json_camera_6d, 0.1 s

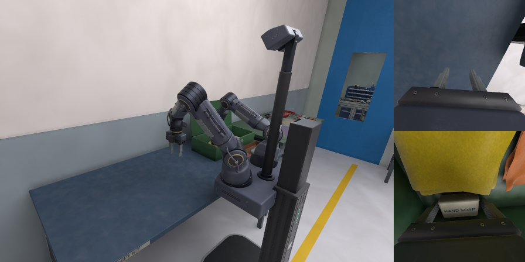R 177 170 1637, 14 98 14, 71 -20 68, 102. L -120 123 1169, -5 94 33, 82 23 -53, 50. Base. Camera 1523, 6 -94 -33
{"right": {"position": [0.177, 0.170, 1.637], "rotation": [-0.695, -0.007, 0.719, 0.706, -0.196, 0.680], "gripper": 0.102}, "left": {"position": [-0.120, 0.123, 1.169], "rotation": [0.573, -0.245, 0.782, 0.818, 0.234, -0.525], "gripper": 0.050}, "base": [0.000, 0.000, 0.000]}

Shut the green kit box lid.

{"right": {"position": [0.176, 0.166, 1.635], "rotation": [-0.695, -0.008, 0.719, 0.706, -0.196, 0.680], "gripper": 0.102}, "left": {"position": [-0.120, 0.123, 1.169], "rotation": [0.572, -0.245, 0.783, 0.818, 0.234, -0.525], "gripper": 0.050}, "base": [0.000, 0.000, 0.000]}
